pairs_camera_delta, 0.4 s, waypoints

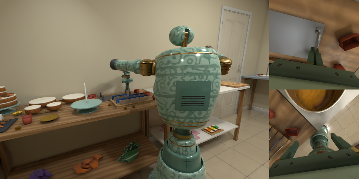R 347 -74 1141, 3 97 22, 100 -1 -10, 110. L -78 -6 1377, 3 97 22, 91 -12 41, 3. Base. Camera 1222, -3 -97 -22

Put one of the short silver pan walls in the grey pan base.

R: position x=+0 y=+0 z=+0 | L: position x=+1 y=+36 z=+8 rotation rx=-0.1 ry=+0.0 rz=+0.0 grip=-2 | base forward=+0 left=+0 turn_left=+0.0
